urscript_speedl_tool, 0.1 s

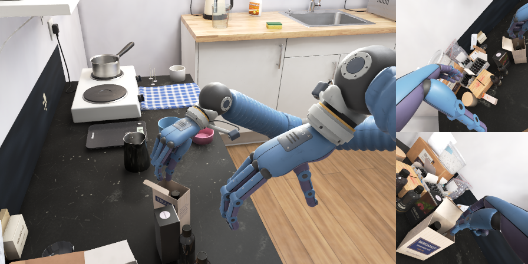R -77 524 650, -34 91 -22, -64 -40 -65, 2, tips 17 29 144, 15 56 142, 6 35 81, -9 32 70. L 121 371 385, 0 100 0, 98 0 20, 116, tips 15 27 139, 23 -111 142, 6 -111 142, -11 -111 137. Camera 1455, 0 52 85, 100 -1 0

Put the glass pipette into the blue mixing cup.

speedl(in_tool([-0.003, -0.019, 0.038, 0.07, -0.26, 0.60]), a=5) # right
rq_move(255) # right
set_thumb([0.000, 0.000, 0.000]) # right
set_index([0.000, 0.000, 0.000]) # right
set_middle([0.000, 0.000, 0.000]) # right
set_ring([0.000, 0.000, 0.000]) # right
speedl(in_tool([0.001, 0.000, 0.000, 0.00, 0.00, 0.00]), a=5) # left
rq_move(0) # left
set_thumb([0.000, 0.000, 0.000]) # left
set_index([0.000, 0.000, 0.000]) # left
set_middle([0.000, 0.000, 0.000]) # left
set_ring([0.000, 0.000, 0.000]) # left
